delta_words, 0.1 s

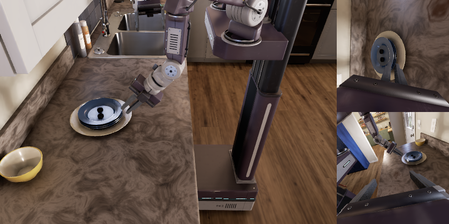R -82 434 1184, 8 47 -88, -100 7 -5, 110. L -155 592 765, -66 74 13, 73 67 -14, 13. Camera 665, 0 62 78, 100 0 0

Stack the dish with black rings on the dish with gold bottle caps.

R right 0 tipaway 0 L right 31 up 28 near 6 tipright 1 open 33
